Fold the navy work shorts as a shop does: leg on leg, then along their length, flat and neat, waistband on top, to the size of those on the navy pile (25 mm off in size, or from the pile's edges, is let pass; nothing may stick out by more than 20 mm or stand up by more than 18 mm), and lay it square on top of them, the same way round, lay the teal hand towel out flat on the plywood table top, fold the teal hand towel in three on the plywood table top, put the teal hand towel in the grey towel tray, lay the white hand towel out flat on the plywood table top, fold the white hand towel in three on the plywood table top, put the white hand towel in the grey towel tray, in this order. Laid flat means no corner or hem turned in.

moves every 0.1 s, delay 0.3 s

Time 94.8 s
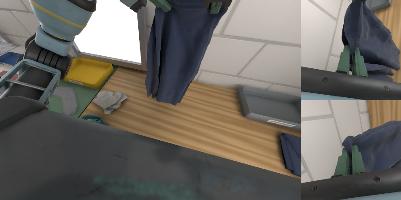C555 R545520338538570561480571432007e592492267 L516520347578554533480571433007e423549322 E515555

L500499500
hold
L500498499
hold
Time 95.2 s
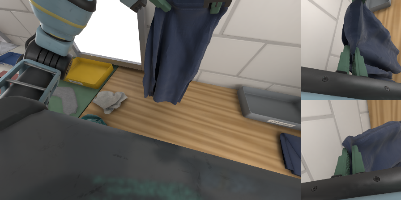C555 R545520338538569561480571432007e592492267 L516520347578554533480571432007e423549322 E515555

hold
hold
hold
hold
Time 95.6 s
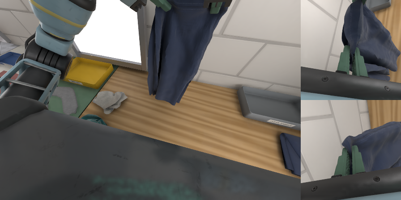C555 R545520338538570561480571432007e592492267 L516520347577554533480571432007e424549322 E515555

hold
hold
hold
hold
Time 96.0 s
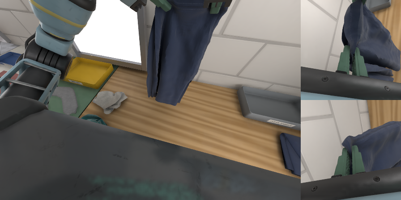C555 R545520338538570561480571432007e592492267 L516520347577554533480571432007e424549322 E515555

Re501507505
Re503515510
Re503519513
Re502519513
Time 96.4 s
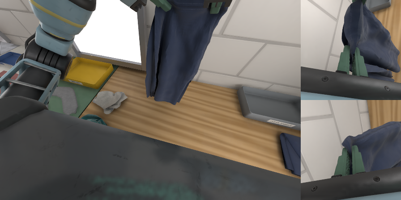C555 R545520338538569561480571432007e592492267 L516520347577554533480571432007e424548322 E515555

R500499500e501517511
R500498500500500498500e497510508 L499500500500500498500
R500494500499500496500e493498502 L499500500499499495500
R499490500498500493500e489492500 L499498500498499493500
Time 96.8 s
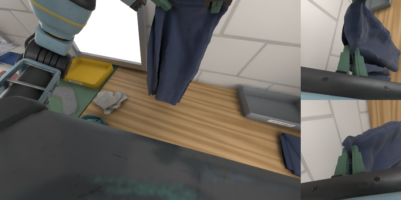C555 R545520338537570561479571432007e593499272 L516520347578554533480571433007e424548322 E515555

R499488500498501492500e487490499 L500499500498500492500
R498487500498500492500 L500498500498500491500
R499488500498500492500 L500499500497499491500
R499487500498500491500 L500498499497499491500
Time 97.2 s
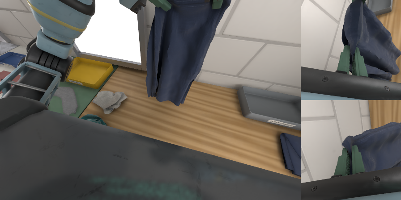C555 R545518338541569560483570431007e590500273 L516520347580550533484571431007e423551322 E515555

R499487500498500492500e488497502 L500498500497499491500
R499490500498500494500e490501504 L500499500498499493500
R500494500499500495500e493501503 L500499500499499496500
R500497500 L500500500499500498500
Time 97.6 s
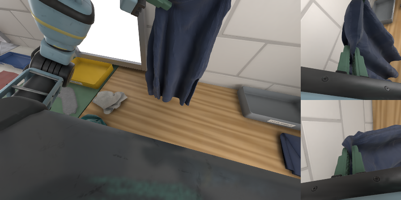C555 R544512339551565557493569428007e584496273 L516519347586539531495569428007e421556321 E515555

L500499500500500499500
hold
hold
hold
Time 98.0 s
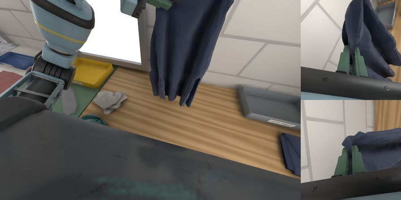C555 R544510338554563556496568427007e581496274 L516519347588535531499567426007e421559320 E515555

hold
hold
hold
hold
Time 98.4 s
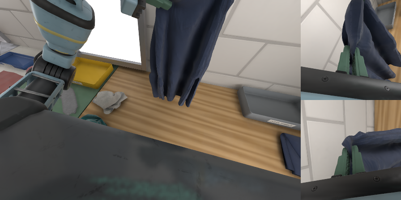C555 R544510339554563556496569427007e581496274 L516519347588535531499568426007e421559320 E515555

hold
hold
hold
hold
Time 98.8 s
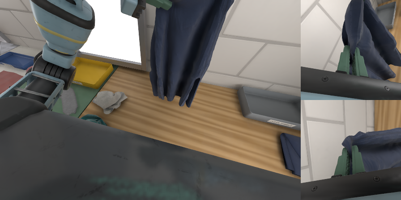C555 R544510339554563556496569427007e581496274 L516519347588535531499568426007e421559320 E515555

hold
hold
hold
hold
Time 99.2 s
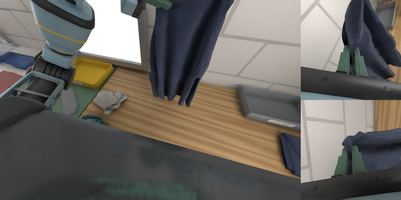C555 R544510339554563556496569427007e581496274 L516519347588535531499568426007e421559320 E515555

hold
hold
hold
hold
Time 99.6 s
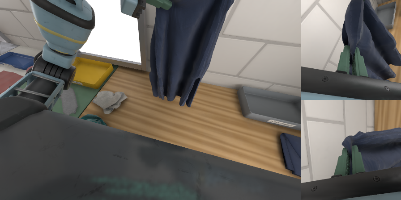C555 R544510339554563556496569427007e581496274 L516519347588535531499568426007e421559320 E515555

hold
hold
hold
hold
hold
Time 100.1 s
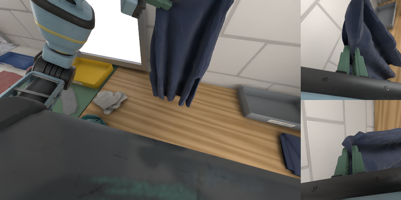C555 R544510339554563556496569427007e581496274 L516519347588535531499568426007e421559320 E515555

B498500500
B492500500
B480501500
B468501500
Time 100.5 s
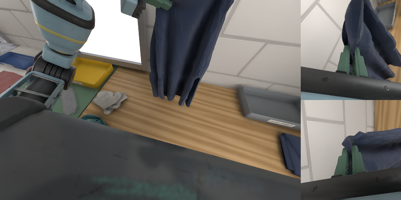C555 R544510339554563556496569427007e581496274 L516519347588535531499568426007e421559320 E515555

B456502501
B447502501
B441502501
B437502501
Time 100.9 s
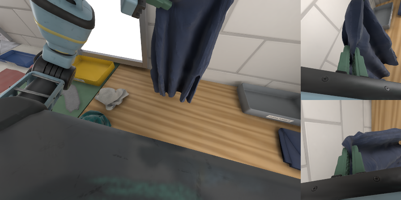C555 R544510339554563556496568427007e582496275 L516519347588536531499567426007e421559321 E515555

B435502501
B436502501
B440502501
B447502500
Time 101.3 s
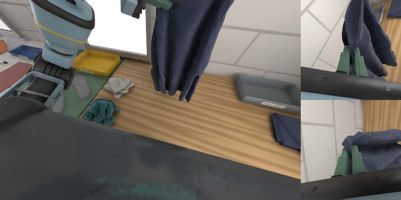C555 R544510339554563556496568427007e581496274 L516519347588535531499568426007e421559320 E515555

B455502500
B465501500
B477500501
B489500500
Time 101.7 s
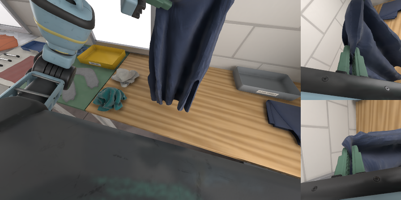C555 R544509339554562557496569427007e582496275 L516518347588535531499568427007e421559321 E515555

hold
hold
hold
hold
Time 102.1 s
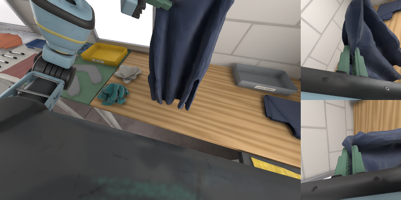C555 R544509339554562557496569428007e581496275 L516518347588535531499568427007e421559321 E515555

L499498497
hold
hold
R500508501e503499498 L500506501500500501500
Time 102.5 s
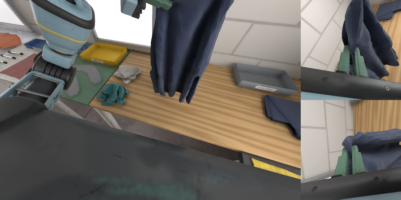C555 R544510339554563556496569427007e581496274 L516519347588535531499568426007e421559320 E515555

R501516500501500501500e506497496 L500513500501500502500
R502523500e507496495 L501519501501500503500
R503527502501500502500e507495494 L502523503501500504500
R505528504e508496494 L503524505502500503500
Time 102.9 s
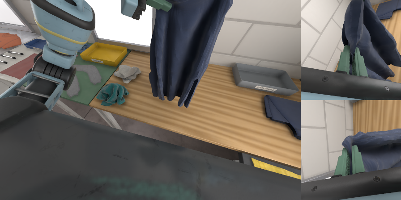C555 R544512339554563556496569427007e582496274 L516520347588536531498568426007e420560320 E515555

R506527505501500502500e507498496 L504524506502500502500
R507525508502500502500e506499497 L506522509502499502500
R509523512502500501500e507504500 L508520512502499502500
R511522515502499501500e509509503 L511519515502499501500
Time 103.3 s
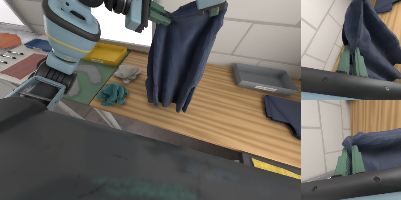C555 R545522340552563557495569428007e585494271 L517529348586540531495569428007e419564318 E515555

R513521518503499501500 L512518518503500501500
R515521520503500501500 L514519520503500501500
R515520522502500501500 L514519522503499501500
R515519523502499501500 L515518523
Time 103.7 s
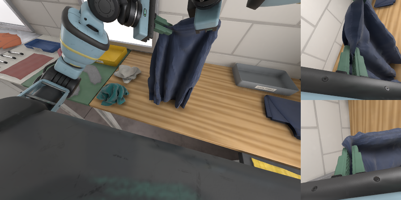C555 R550533345550563559493571430007e588496272 L521539354585541534493571430007e421568318 E515555

R515519523503499501500 L515517523502499501500
R516520523503500501500 L515518523503499501500
R516519522503500501500 L515518522503500501500
R515520521503499501500 L514518521503500501500
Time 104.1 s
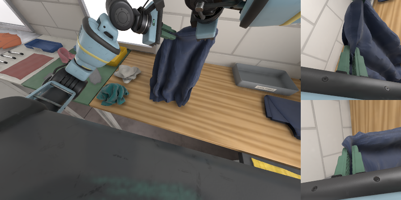C555 R556542355549562562492573432007e591502274 L528547364584542535492573432007e425571318 E515555

R514521520503499501500 L513518520503499501500
R513520519503500501500 L513518519503499501500
R512520519503500500500 L512518519
R512520519503500500500 L512519519503500500500
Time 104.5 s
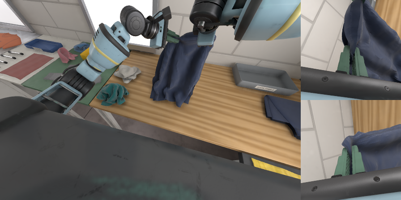C555 R562550363548561564491575435007e594509277 L533554372583542537491575435007e432572318 E515555

R513521519503500501500 L512519519503500501500
R513521519503499501500 L512519519503499501500
R513520518503499501500 L513517518503499501500
R513520518503500501500 L512518519503499501500
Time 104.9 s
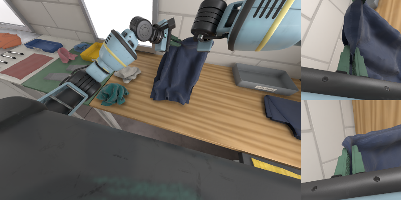C555 R568560373547559566490578438007e594516279 L540564382582542539490578438007e438573318 E515555

R513520519503500501500 L512518519503500500500
R512521519503500501500 L512519519503500500500
R513521519503500501500 L512518519503499501500
R513520519503500501500 L512518520503499501500
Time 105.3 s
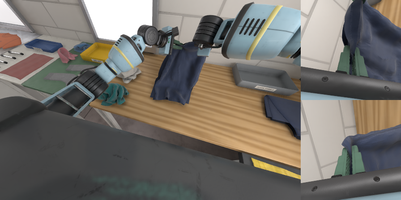C555 R574569381545557568489580441007e595523282 L545572390581542541489580441007e445573318 E515555

R513519519503499500500 L512518519503500501500
R510515514503499500500 L509514515
R507511509 L507509511502499501500
R503505505
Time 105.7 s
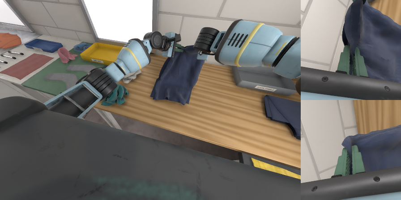C555 R579577388545556570488581443007e593531284 L550579397581541542488581443007e455571317 E515555

hold
L499500500
hold
hold
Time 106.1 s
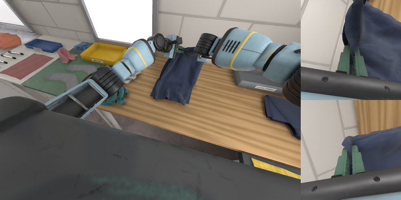C555 R582582393544554572488583445007e591535285 L553584402580541544488583445007e463568316 E515555

hold
hold
hold
hold
hold
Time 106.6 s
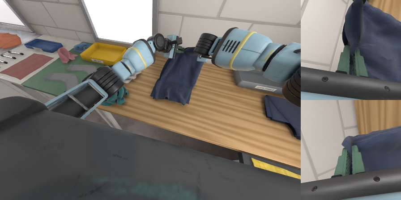C555 R582582393544554572488583445007e591535285 L553584402580541544488583445007e462568316 E515555

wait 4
R499500499 L499499499 B501500500
R498500498 L498499498 B503499500
R498499497 L497500497 B504499500
R498500497 L497501497 B505498499
R496500495 L496500495 B506498499
R495500494 L495500494 B507498499
